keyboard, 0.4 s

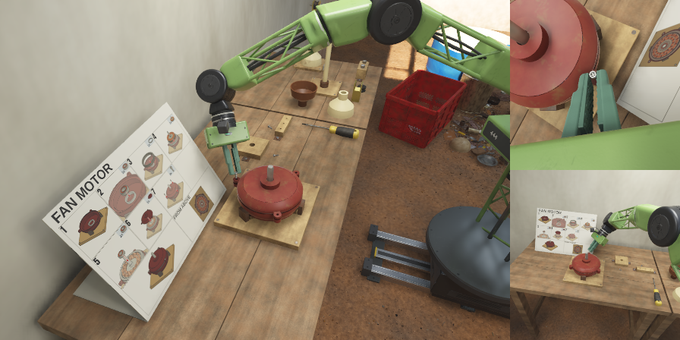R -54 642 727, 21 76 -61, -94 0 -33, 8. Base. Camera 728, 0 65 76, 100 0 0

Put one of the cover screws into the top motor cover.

> f7 x8
